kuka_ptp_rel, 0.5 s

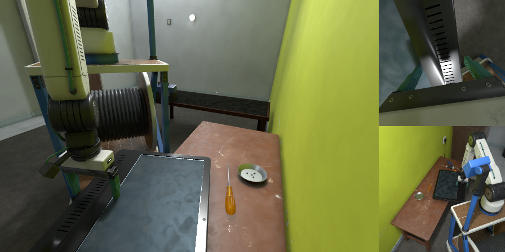R joints 4 60 111 0 8 26, 732 -64 57, 0 0 -100, -50 -87 0, 104. Camera 1162 20 426, -84 35 -42, 38 93 2

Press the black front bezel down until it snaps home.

PTP_REL {A1 -0.01, A2 -0.14, A3 0.08, A4 0.06, A5 0.05, A6 -0.05}
GRIP(85.4)
